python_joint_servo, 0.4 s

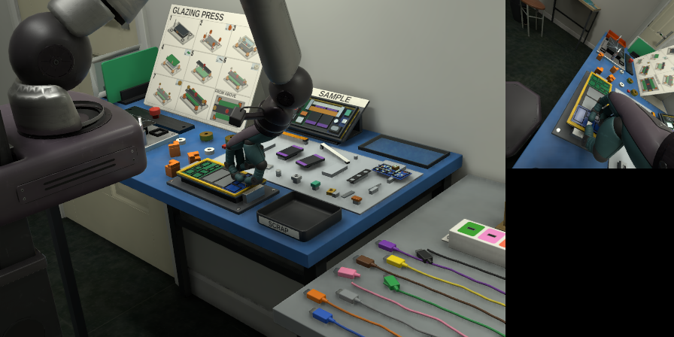R joints 17 55 6 108 -136 -41 36, 399 21 26, -10 -5 -99, -5 100 -4, 1, tips 18 35 106, 19 57 108, 7 45 63, -10 43 56, -22 41 50. Torso joints 761. Base. Camera -308 -952 617, 54 73 -42, 78 -63 -8
arm.servo_j([0.297, 0.968, 0.098, 1.888, -2.382, -0.715, 0.632])
arm.gripper.move(0.001)
arm.move_thumb(0.018, 0.035, 0.106)
arm.move_index(0.019, 0.057, 0.108)
arm.move_middle(0.007, 0.045, 0.063)
arm.move_ring(-0.010, 0.043, 0.056)
arm.move_little(-0.022, 0.041, 0.050)
torso.move(0.761)
base.move(0.000, 0.000, 0.000)

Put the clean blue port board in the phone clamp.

arm.servo_j([0.298, 0.984, 0.099, 1.882, -2.376, -0.706, 0.623])
arm.gripper.move(0.000)
arm.move_thumb(0.018, 0.041, 0.103)
arm.move_index(0.020, 0.051, 0.105)
arm.move_middle(0.007, 0.045, 0.062)
arm.move_ring(-0.010, 0.042, 0.056)
arm.move_little(-0.021, 0.041, 0.051)
